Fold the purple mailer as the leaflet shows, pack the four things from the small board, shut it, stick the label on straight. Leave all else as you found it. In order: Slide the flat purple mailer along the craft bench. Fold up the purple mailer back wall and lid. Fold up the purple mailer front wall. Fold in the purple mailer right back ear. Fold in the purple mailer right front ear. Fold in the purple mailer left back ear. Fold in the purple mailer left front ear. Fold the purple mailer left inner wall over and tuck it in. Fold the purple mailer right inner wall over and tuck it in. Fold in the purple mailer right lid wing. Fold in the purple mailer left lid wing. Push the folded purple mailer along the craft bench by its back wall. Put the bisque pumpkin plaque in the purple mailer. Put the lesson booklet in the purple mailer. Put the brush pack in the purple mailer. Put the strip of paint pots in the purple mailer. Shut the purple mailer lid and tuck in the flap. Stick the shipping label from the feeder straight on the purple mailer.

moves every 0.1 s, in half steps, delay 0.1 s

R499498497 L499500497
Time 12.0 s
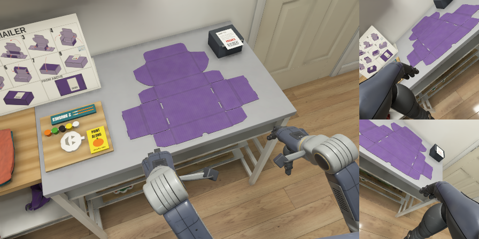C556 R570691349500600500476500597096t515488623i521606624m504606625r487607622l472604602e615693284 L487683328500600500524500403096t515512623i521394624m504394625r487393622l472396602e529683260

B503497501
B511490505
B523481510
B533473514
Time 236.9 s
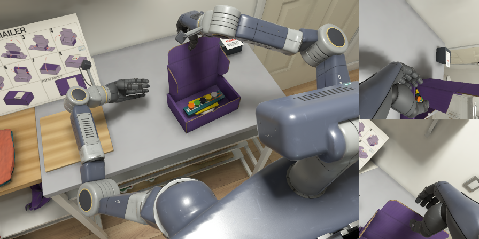C556 R502654432488597523454474585037t515521624i521573626m504573625r488574622l473576609e596636402 L465688415599502511509436424038t515480624i521427625m504426625r487426622l473424609e440693317

R504520501
L501500498
hold
hold
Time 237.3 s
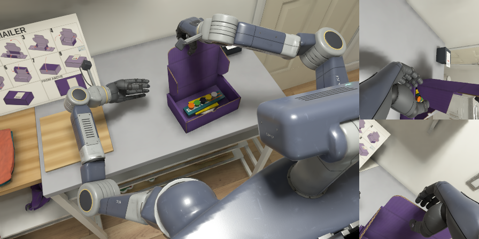C556 R501660432487597523454474585037t515521624i521573626m504573625r488574622l473576609e596640403 L466688415599503511510436424038t515480624i521427625m504426625r487426622l473424609e440693317

hold
R503498499
L506498500
R504498500
hold
R503498499
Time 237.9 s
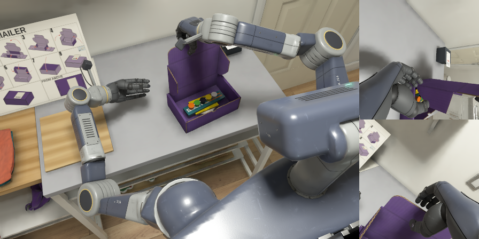C556 R501660432487597523454474585037t515521624i521573626m504573625r488574622l473576609e596640403 L466688415599503511510436424038t515480624i521427625m504426625r487426622l473424609e440693317

hold
Rt500502500i500497500m500498500r500497500l500497500 Lt500503500i500497500m500498500r500498500l500497500
Rt500505500i500494500m500495500r500495500l500495500 Lt500511500i500488500m500489500r500489500l500489500
Ri500494500r500495500l500495500 Lt500519500i500481500m500481500r501484500l500484499
Rt500504500i500494500m500495500r500494500l500495500 Lt500524500i500476500m500478500r501482500l500482496
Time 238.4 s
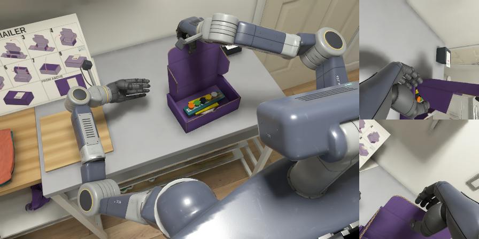C556 R501660432487597523454474585033t515523624i521571626m504571625r488571622l473573609e596640403 L466688415599503511510436424045t515483624i521423625m504423626r487422622l472420610e440693317

Rt500503500i500494500m500495500r500495500l500495500 Lt500522499i500481500m500478500r500481500l500486495
Rt500503500i500494500m500495500r500494500l500495500 Lt500514498l500489495
Rt500504500i500494500m500495500r500494500l500495500 Li500494498r500491499l500493496
Rt500504500i500494500m500495500r500494500l500495500 Li500497499r500494499
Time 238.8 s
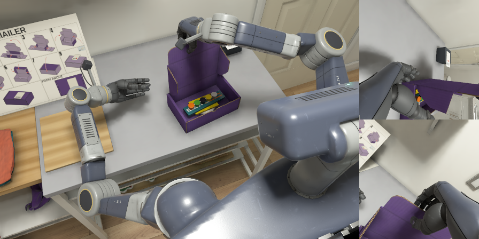C556 R501660432487597523454474585021t515527624i521563626m504565625r488564622l473567609e596640403 L466688415599503511510436424096t515510624i521397625m503396626r487399622l472400605e440693317

Rt500504500i500493500m500495500r500494500l500495500
Rt500504500i500493499m500495500r500494500l500495500 Lr500498500
Rt500504500i500493499m500495500r500494500l500495500
Rt500504500m500495500r500494500l500495500 Ll499497498
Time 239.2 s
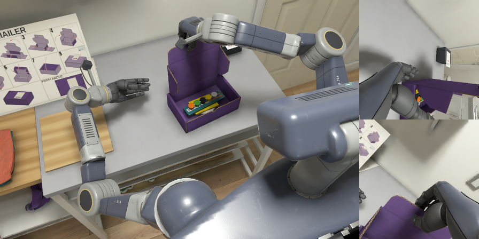C556 R501660432487597523454474585009t515532624i521555626m504559625r488557622l473561609e596640403 L466688415599503511510436424096t515512623i521394624m503394626r487393621l473399604e440693317

Rt500504500m500495500l500495500
Rt500505500i500499500m500495500l500495500
Rt500506498i500497499m500499499r500497499l500494500
Rt501514495i499492497m500498498l500498500
